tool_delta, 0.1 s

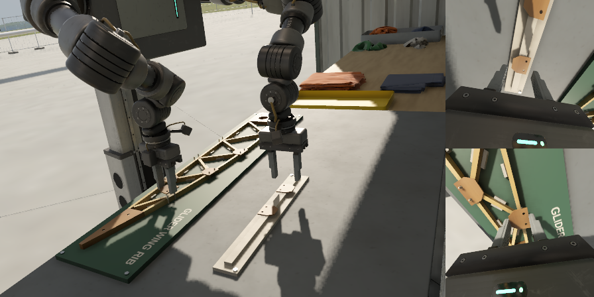R -206 442 920, -1 100 0, 74 1 -67, 38. L 105 440 905, 0 100 0, -87 0 49, 51. Base. Camera 498, -5 36 93, 99 13 0

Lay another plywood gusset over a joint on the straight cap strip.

R499498504499500500491 L501500511 B500500500
